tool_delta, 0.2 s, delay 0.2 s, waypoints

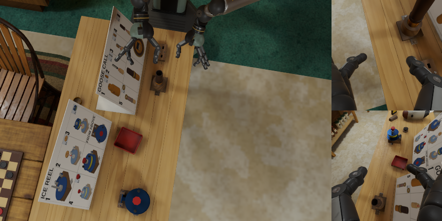R -46 1267 566, 5 50 -86, -100 -1 -7, 75, tips 0 -47 145, 23 103 129, 0 45 146, -23 103 129. L 154 1537 697, -28 74 -61, -88 5 46, 75, tips 0 47 145, 23 -102 129, 0 -46 147, -23 -102 129. Base. Camera 1650, 3 96 27, 100 -3 0

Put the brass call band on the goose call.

R500499500500500501501t500500500i500500500m500500500r500500500 L500500500500500500501t500499500i500500500m500500500r500500500 B513389585
